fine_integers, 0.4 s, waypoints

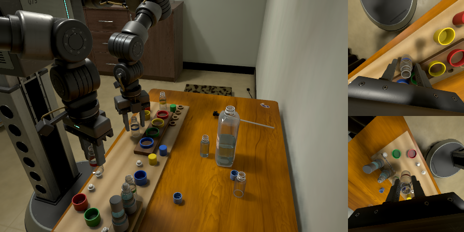R 460 -341 164, 0 0 -100, -96 27 0, 29. L 420 -53 55, -1 -1 -100, 71 71 -1, 46. Base. Camera 794 -728 590, -26 79 -55, 95 31 -2
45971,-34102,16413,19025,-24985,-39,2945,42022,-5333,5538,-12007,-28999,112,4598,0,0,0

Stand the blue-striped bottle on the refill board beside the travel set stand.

46633,-21706,16521,19027,-24974,-32,2389,42100,-3879,12692,-12037,-28982,137,4598,-3,0,2
